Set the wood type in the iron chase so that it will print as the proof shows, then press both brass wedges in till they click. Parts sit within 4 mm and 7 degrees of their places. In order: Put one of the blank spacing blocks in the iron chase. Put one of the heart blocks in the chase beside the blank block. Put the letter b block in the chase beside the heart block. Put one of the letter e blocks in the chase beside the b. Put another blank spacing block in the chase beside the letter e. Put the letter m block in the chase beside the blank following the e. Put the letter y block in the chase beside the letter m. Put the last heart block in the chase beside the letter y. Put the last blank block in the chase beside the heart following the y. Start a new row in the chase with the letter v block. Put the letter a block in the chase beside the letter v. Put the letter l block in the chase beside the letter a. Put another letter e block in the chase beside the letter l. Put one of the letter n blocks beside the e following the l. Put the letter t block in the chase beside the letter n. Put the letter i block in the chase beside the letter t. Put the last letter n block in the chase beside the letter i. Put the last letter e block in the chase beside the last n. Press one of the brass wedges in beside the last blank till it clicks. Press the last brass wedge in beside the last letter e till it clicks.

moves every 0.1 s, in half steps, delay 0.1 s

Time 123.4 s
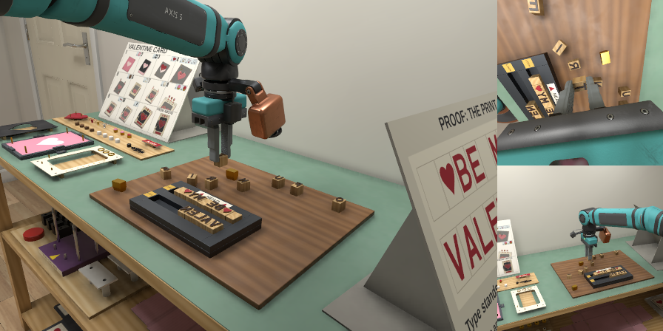C521 R486568425500600501565499576023

R422506339
R437518365
R451530400
R472538441499500502500
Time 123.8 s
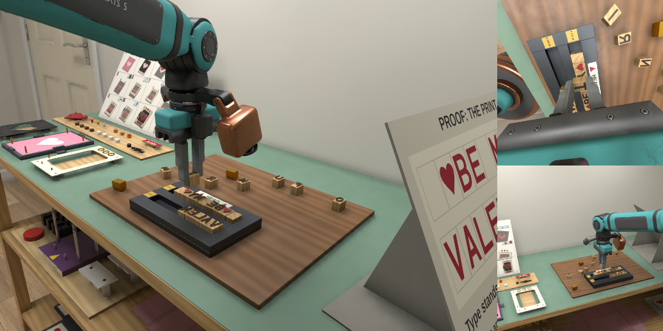C521 R475569401501600501566499575023

R486540469
R493528486
hold
R499504497
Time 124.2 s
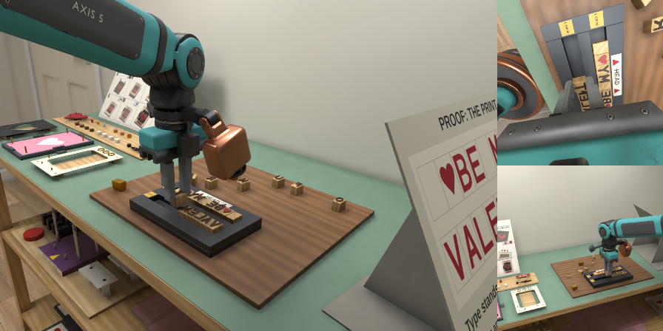C521 R471575394500600500566500575023

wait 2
R501500498
R501502498
R502506496
R502510496
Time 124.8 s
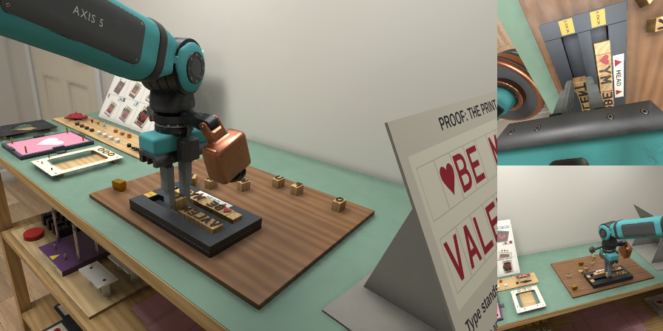C521 R471576394500600500566500575023

R502512496
R501514498
R501514498
R502512496
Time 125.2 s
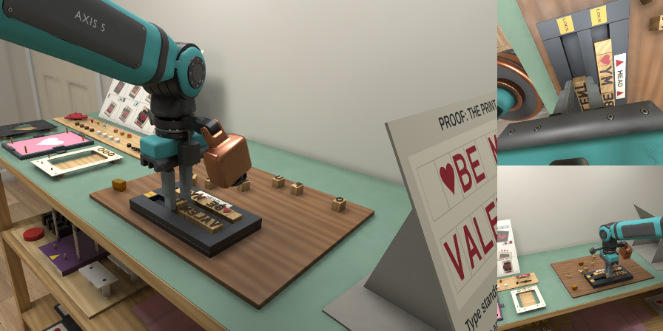C521 R472578394500600500566500575023

R503508495
hold
hold
hold
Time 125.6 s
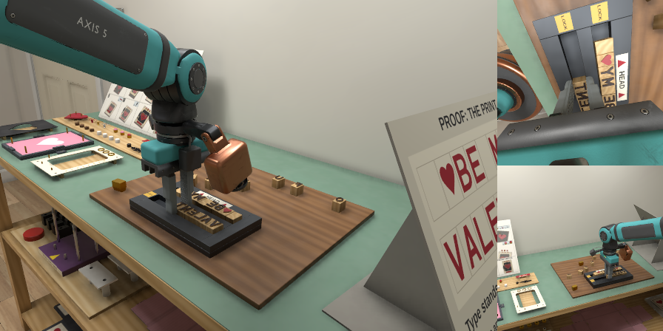C521 R472579393500600500566500575023

hold
hold
R500498500500500500510
hold
hold
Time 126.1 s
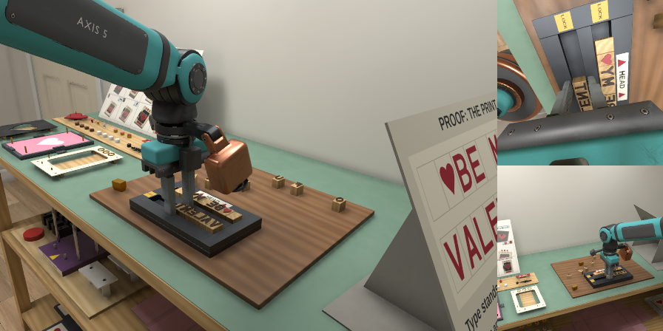C521 R472579393500600500566500575029

R499498497
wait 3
R498482499
R499468502500498500500
R498458514500492500500
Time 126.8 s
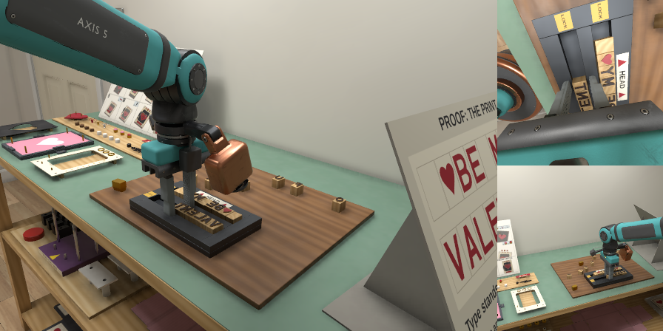C521 R472579393500600500566500575033

R498458532500482500500
R497466569500468500500
R498474600500452500500
R497484626500442500500
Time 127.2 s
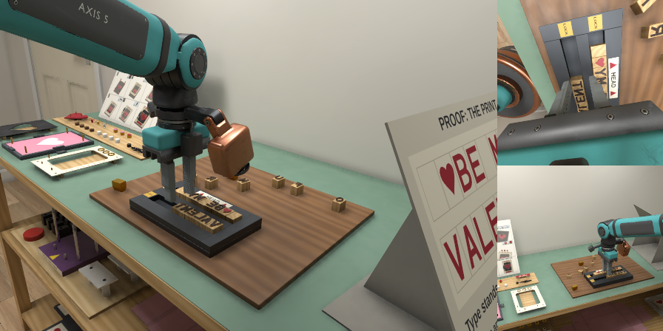C521 R472574396500600500563500578033

R497492635500436500500
R497498640500434500500
R495506636502436501500
R497518613502446501500
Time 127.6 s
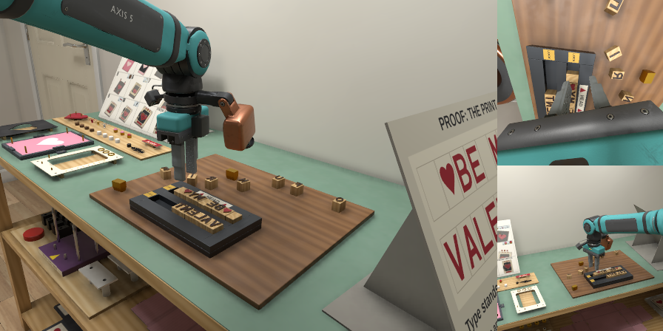C521 R472572416500600499533501594033

R496530584503460499500
R497526549
R500516524
R500506509502496501500
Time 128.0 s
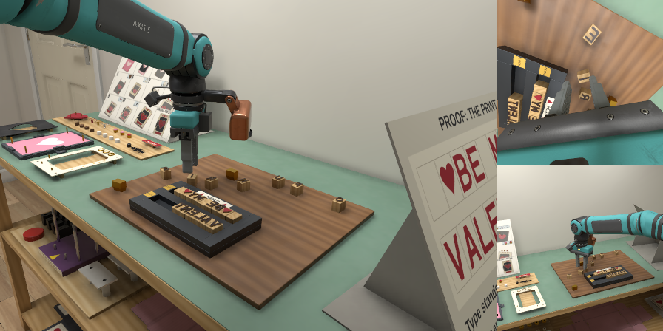C521 R471575432500600499509501600033

hold
hold
hold
R499512497500502500500
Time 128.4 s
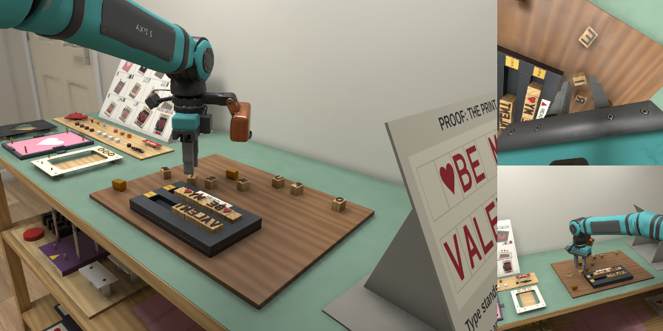C521 R472577433500600500507500600033

R500524496500504500500
R500532496
R499528497
R501518498
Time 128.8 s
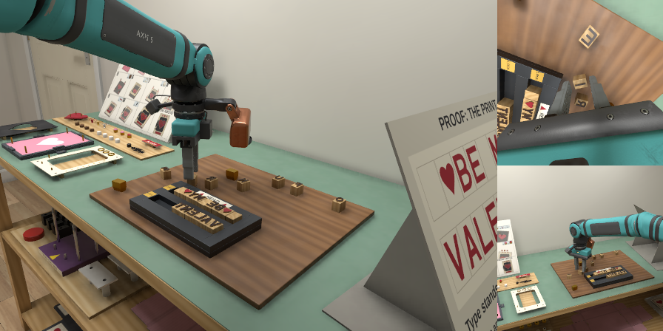C521 R472580433500600500509500600033

hold
hold
R499498497500500500467
hold
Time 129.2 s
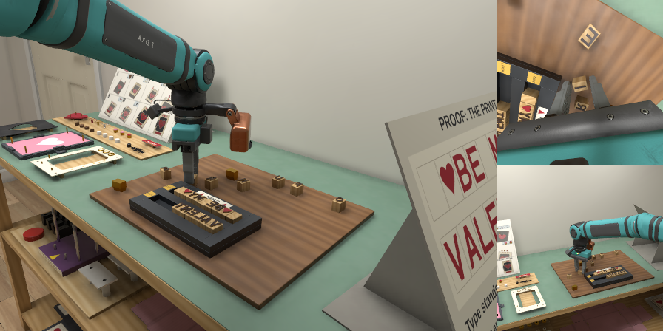C521 R472582433500600500509500600033

hold
hold
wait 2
R501474498
R500450496500502500500
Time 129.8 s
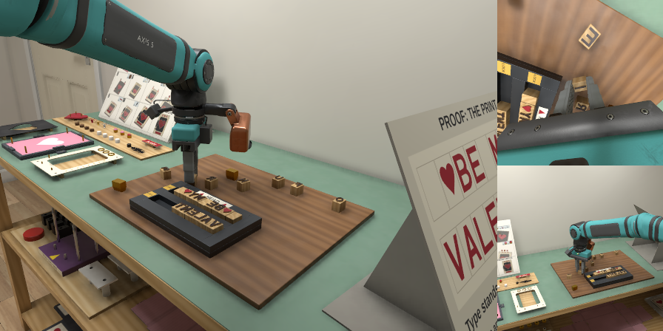C521 R472582433500600500509500600023

R498432479500510500500
R494430455501522498500
R490442412500544500500
R486458372500564500500
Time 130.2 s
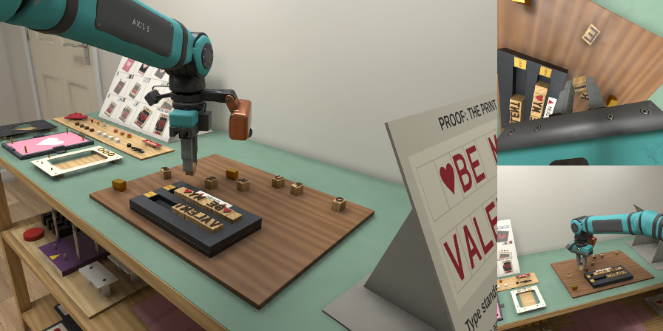C521 R471574431500600500513500599023

R484474343500578500500
R484490334500582500500
R486506357498570499500
R488520391498554499500
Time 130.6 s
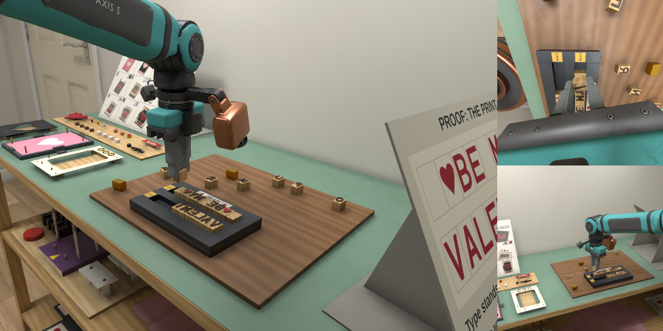C521 R469569408500600501551499586023

R493530435
R495536467
R498528486500506500500
hold
